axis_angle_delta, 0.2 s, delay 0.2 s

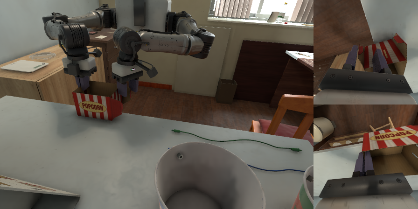R 642 -66 950, 0 0 -100, 0 100 0, 2. L 629 99 948, -1 -3 -100, 86 -52 1, 40. Base. Camera 1188 298 1250, -84 -14 -52, -19 98 5

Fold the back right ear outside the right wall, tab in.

right position: 0.0 0.1 0.0; rotation: 0.71 -0.54 0.45 0.1; gripper: 0.0
left position: 2.1 -0.3 0.0; rotation: 0.01 0.01 1.00 8.9
base: 0.0 0.0 0.0
